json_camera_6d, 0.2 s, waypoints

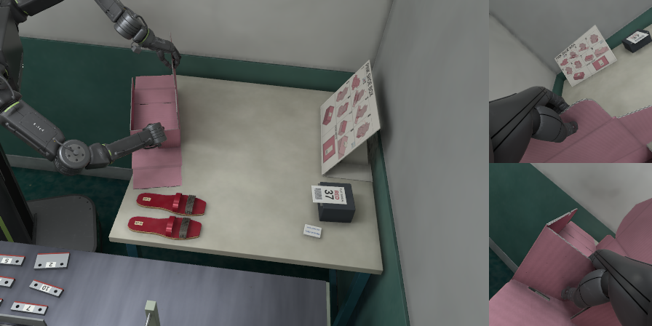R -360 -84 1760, -18 54 82, -8 -84 54, 0, tips 12 37 104, 18 44 106, 3 48 106, -11 39 102, -23 41 92. L -262 -338 1594, 9 68 73, -96 25 -12, 2, tips 13 -43 102, 17 -57 104, 3 -58 105, -11 -60 102, -24 -62 92. Base. Camera 2045, 6 -70 -71
{"right": {"position": [-0.360, -0.084, 1.760], "rotation": [-0.980, -0.037, -0.196, -0.076, -0.838, 0.540], "gripper": 0.000, "thumb": [0.012, 0.037, 0.104], "index": [0.018, 0.044, 0.106], "middle": [0.003, 0.048, 0.106], "ring": [-0.011, 0.039, 0.102], "little": [-0.023, 0.041, 0.092]}, "left": {"position": [-0.262, -0.338, 1.594], "rotation": [0.259, 0.690, -0.676, -0.962, 0.247, -0.116], "gripper": 0.002, "thumb": [0.013, -0.043, 0.102], "index": [0.017, -0.057, 0.104], "middle": [0.003, -0.058, 0.105], "ring": [-0.011, -0.060, 0.102], "little": [-0.024, -0.062, 0.092]}, "base": [0.000, 0.000, 0.000]}

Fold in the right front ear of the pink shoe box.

{"right": {"position": [-0.361, -0.080, 1.764], "rotation": [-0.979, -0.049, -0.198, -0.068, -0.835, 0.546], "gripper": 0.000, "thumb": [0.024, 0.074, 0.078], "index": [0.016, 0.018, 0.091], "middle": [0.005, 0.028, 0.093], "ring": [-0.011, 0.039, 0.102], "little": [-0.023, 0.041, 0.092]}, "left": {"position": [-0.246, -0.340, 1.591], "rotation": [0.261, 0.690, -0.675, -0.962, 0.248, -0.117], "gripper": 0.013, "thumb": [0.013, -0.034, 0.103], "index": [0.017, -0.063, 0.105], "middle": [0.003, -0.064, 0.105], "ring": [-0.011, -0.065, 0.102], "little": [-0.024, -0.067, 0.092]}, "base": [0.001, -0.001, 0.000]}
